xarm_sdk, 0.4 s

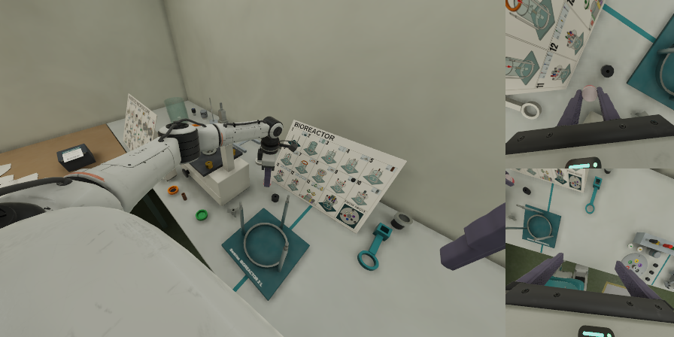R 335 -162 1160, 0 0 -100, 0 -100 0, 128. L 595 302 825, 0 0 -100, -88 -47 0, 37. Base. Head 36 42. Camera 138 49 1364, 60 44 -67, 59 -81 0
right.set_servo_cartesian([335.4, -161.7, 1160.4, -180.0, 0.0, 0.0])
right.set_gripper_position(850)
left.set_servo_cartesian([594.8, 302.0, 825.4, -179.9, -0.2, -62.2])
left.set_gripper_position(246)
base.move(0.0, 0.0, 0.0)
head.move(36.1, 42.1)

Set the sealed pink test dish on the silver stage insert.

right.set_servo_cartesian([335.3, -161.8, 1160.5, -180.0, 0.0, 0.0])
left.set_servo_cartesian([593.6, 302.2, 922.9, -180.0, -0.1, -60.3])
left.set_gripper_position(218)
base.move(-0.1, 0.0, 0.0)
